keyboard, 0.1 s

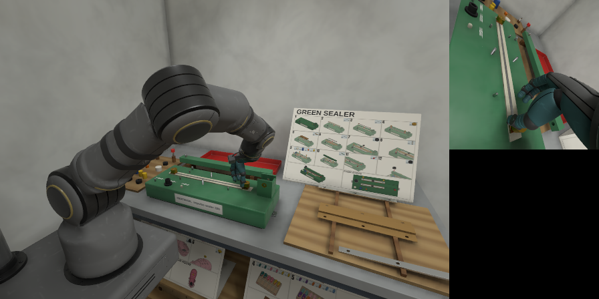R 37 352 664, 0 100 1, -34 -1 94, 34, tips 13 14 105, 20 60 105, 6 60 105. Base. Camera 437, -1 34 94, 100 3 0

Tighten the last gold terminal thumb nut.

> d6 w5 x5
